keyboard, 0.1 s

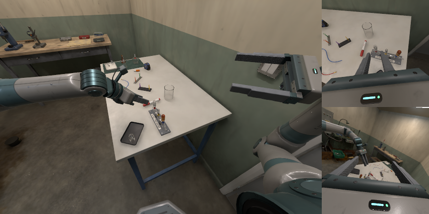R 232 159 325, -90 7 43, 39 -28 88, 128. L -92 382 457, 47 71 53, 74 0 -67, 38. Camera 555, 0 69 73, 100 0 0

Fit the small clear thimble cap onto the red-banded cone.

esc
